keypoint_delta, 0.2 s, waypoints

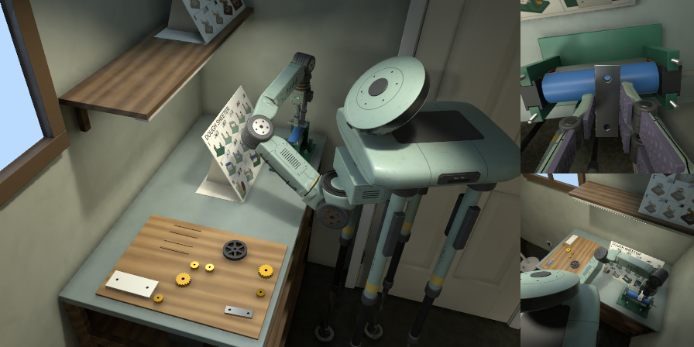R 180 898 1528, 0 100 -1, 40 1 91, 24. Base. Camera 1082, 2 61 79, 100 -3 0

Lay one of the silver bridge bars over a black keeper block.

R511505540502499506498499499 B500500500
